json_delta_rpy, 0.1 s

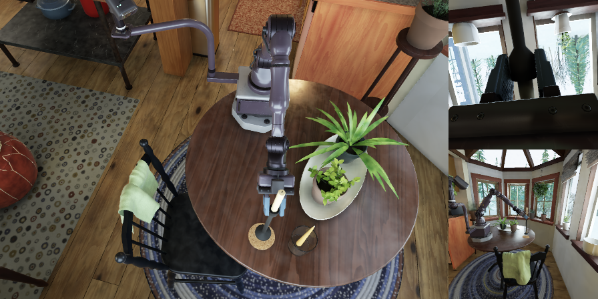R 562 22 1010, 80 3 -60, -4 100 0, 29. Camera 859 -102 1804, -52 -3 -86, -8 100 1

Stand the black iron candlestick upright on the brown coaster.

{"arm": {"grip": 0.00}}
